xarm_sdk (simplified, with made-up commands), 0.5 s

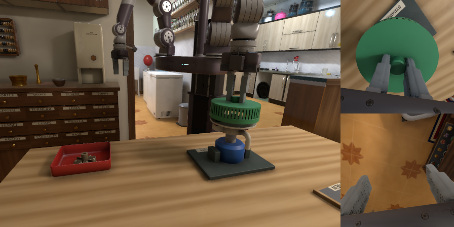R 321 -260 226, 0 0 -100, 0 100 0, 94. L 360 462 208, 0 0 -100, -20 98 0, 26. Base. Camera 870 716 305, -67 -69 -27, -72 69 3
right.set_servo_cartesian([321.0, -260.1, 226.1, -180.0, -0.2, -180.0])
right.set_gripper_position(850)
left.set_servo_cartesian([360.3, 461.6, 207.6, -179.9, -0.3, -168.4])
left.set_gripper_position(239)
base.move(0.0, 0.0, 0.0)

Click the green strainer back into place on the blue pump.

right.set_servo_cartesian([320.7, -260.1, 226.2, -180.0, -0.2, -180.0])
left.set_servo_cartesian([359.8, 461.5, 194.8, -179.9, -0.3, -168.4])
left.set_gripper_position(0)
base.move(-0.2, 0.0, 0.0)
